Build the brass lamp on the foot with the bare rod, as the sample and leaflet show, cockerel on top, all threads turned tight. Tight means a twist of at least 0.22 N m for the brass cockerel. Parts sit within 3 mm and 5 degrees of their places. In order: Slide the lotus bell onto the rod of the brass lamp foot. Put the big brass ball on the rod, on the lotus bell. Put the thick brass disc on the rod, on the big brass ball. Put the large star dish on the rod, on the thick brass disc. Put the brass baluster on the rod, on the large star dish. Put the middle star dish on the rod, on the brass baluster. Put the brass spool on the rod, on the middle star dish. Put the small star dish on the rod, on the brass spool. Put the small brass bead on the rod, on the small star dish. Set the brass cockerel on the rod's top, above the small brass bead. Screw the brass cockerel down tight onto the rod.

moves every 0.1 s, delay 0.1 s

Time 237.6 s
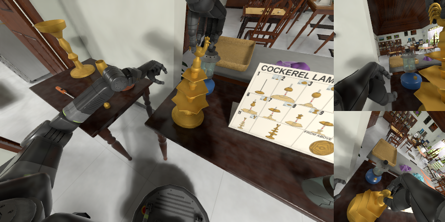C551 R522540343500600500568499573009t516534624i522555626m505560626r488560622l473554609e562495268 L493581365567571521473550418024t515481625i515426626m506457574r490459566l479461559e396587289

Rt500498500i500502500m500502500r500503500l500504500
Rt499492500i500510500m500508500r500508500l500508500
Rt499487500i500516499m500513500r500510500l499516500
Rt499484500i499520500m500515500r500515500l500519500
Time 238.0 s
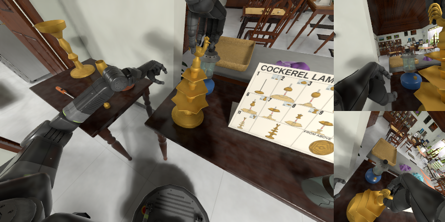C551 R522540343500600500568500573016t516531624i522560626m504564626r488564622l473559609e562496268 L493581365567571521473550418024t515481625i515426626m506457574r490459566l479461559e396587289

Rt500484500i499518500m500516500r500518500l499519501
Rt500483500i499517500m500518500r500515501l500520499
Rt500483500i500516500m500518500r500517500l500518496
Rt500482500i500513501m500518500r500518499l501515494
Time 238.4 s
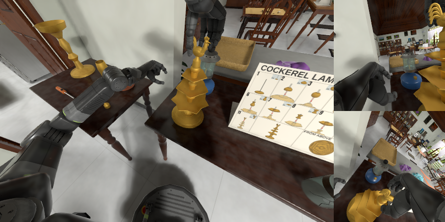C551 R522540343500600500568500573058t515511625i521584625m504585626r488584622l472585610e562496268 L493581365567571521473550418024t515481625i515426626m506457574r490459566l479461559e396587289

Ri500510500m500510500r500513499
Ri500506499m500504499r500506499
Rl499505498
R501499498500497500500
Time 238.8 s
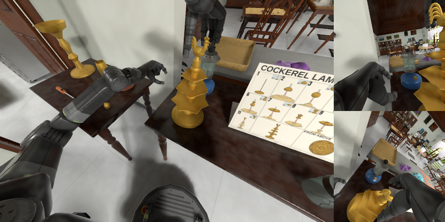C551 R522540343500600500568500573092t515493625i521599626m504601626r488601622l473596606e562496268 L493581365567571521473550418024t515481625i515426626m506457574r490459566l479461559e396587289

R501499498500490500500
R500499498500482501500
R500499497500474501500
R500499496500467500500
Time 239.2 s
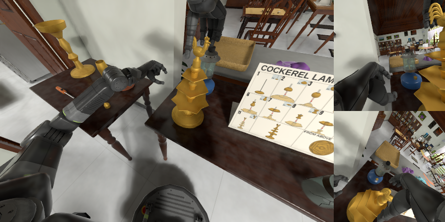C551 R522540342500600500559500581093t515493625i522600625m504600625r488601621l472600605e566496267 L493581365567571521473550418024t515481625i515426626m506457574r490459566l479461559e396587289

R500498495500461500500e537509496
R500498495500459501500e538513497
R501499495500458501500e537519500
R501500495500458501500e533524504
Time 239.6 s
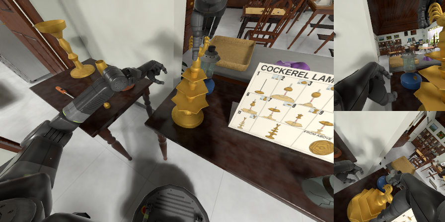C551 R521540341500600500513500599093t515493625i522600625m504600625r488601621l472600605e580499266 L493581365567571521473550418024t515481625i515426626m506457574r490459566l479461559e396587289

R502500495500458500500e528527507
R502498496500458500500e522528509
R503498496500457500500e515528512
R503499496500458501500
